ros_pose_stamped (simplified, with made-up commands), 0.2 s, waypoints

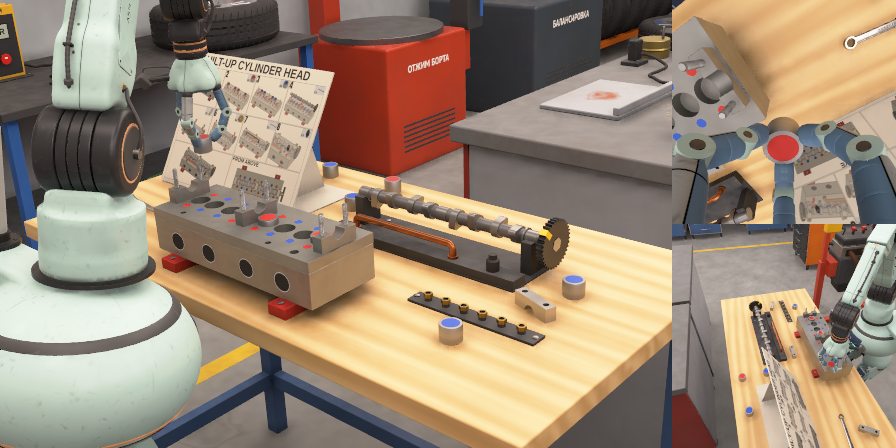R 350 268 189, 1 1 -100, 87 50 1, 28, tips 0 -22 146, 18 11 146, -19 11 146. Base. Camera -607 -1049 655, 65 66 -38, 69 -72 -6
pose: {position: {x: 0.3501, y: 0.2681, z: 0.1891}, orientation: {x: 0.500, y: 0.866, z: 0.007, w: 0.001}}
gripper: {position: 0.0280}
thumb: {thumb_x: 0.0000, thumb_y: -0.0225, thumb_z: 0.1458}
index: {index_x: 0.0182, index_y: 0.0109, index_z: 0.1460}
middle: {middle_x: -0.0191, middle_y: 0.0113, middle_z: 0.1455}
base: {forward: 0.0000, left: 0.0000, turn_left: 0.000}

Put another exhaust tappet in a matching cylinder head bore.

pose: {position: {x: 0.3143, y: 0.2296, z: 0.2081}, orientation: {x: 0.500, y: 0.866, z: 0.003, w: -0.001}}
gripper: {position: 0.0131}
thumb: {thumb_x: 0.0000, thumb_y: 0.0023, thumb_z: 0.1329}
index: {index_x: -0.0118, index_y: -0.0080, index_z: 0.1250}
middle: {middle_x: 0.0105, middle_y: -0.0059, middle_z: 0.1256}
base: {forward: -0.0001, left: 0.0000, turn_left: 0.000}
